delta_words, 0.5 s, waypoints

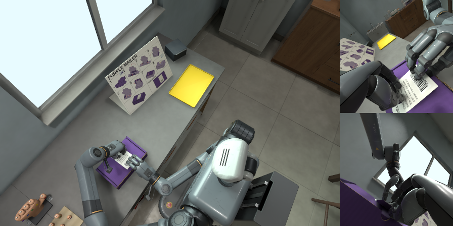R -133 1132 255, -67 50 54, -39 -86 31, 16, tips 17 30 123, 25 63 125, 6 64 124, -14 64 121. L -193 1141 305, 6 100 -4, -61 0 -80, 10, tips 17 -33 123, 25 -60 125, 6 -59 124, -14 -60 121. Camera 1232, 6 90 44, 100 -6 0

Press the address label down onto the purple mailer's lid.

R right 4 up 1 near 5 tipaway 0 open 7t499494501i500500500m500500500r500500500 L left 1 down 7 near 1 tipnear 1 open 5t500500501i500500500m500489505r500500500
